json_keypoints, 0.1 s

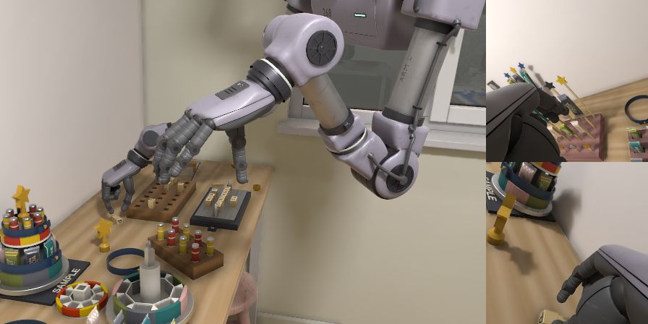R 499 -404 47, 5 2 -100, 99 12 5, 10, tips 15 29 124, 22 64 126, 5 43 74, -11 40 66, -27 38 59. L 439 260 394, 17 0 -99, -99 0 -17, 96, tips 15 12 123, 26 -105 124, 5 -106 125, -16 -106 122, -40 -102 103. Base. Camera 604 833 620, -34 -88 -33, -94 35 5
{"right": {"points": [493.2, -406.5, 167.1, 484.2, -406.2, 46.5, 513.8, -402.7, 48.0], "thumb": [15.0, 28.8, 124.0], "index": [22.0, 64.0, 125.9], "middle": [5.0, 43.1, 74.2], "ring": [-11.3, 40.3, 65.6], "little": [-27.1, 37.8, 59.2]}, "left": {"points": [419.0, 260.0, 512.3, 382.2, 259.9, 384.2, 496.5, 260.1, 403.9], "thumb": [15.0, 12.0, 123.1], "index": [25.9, -105.4, 124.4], "middle": [5.0, -106.2, 125.3], "ring": [-16.1, -106.3, 121.7], "little": [-39.7, -102.0, 103.2]}, "base": [0.0, 0.0, 0.000]}

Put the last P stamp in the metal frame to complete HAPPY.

{"right": {"points": [494.7, -406.6, 154.1, 484.2, -406.2, 33.5, 516.7, -402.6, 35.1], "thumb": [15.0, 27.3, 124.0], "index": [22.0, 66.0, 125.0], "middle": [5.0, 43.1, 73.6], "ring": [-11.5, 40.2, 65.7], "little": [-27.3, 37.5, 58.8]}}
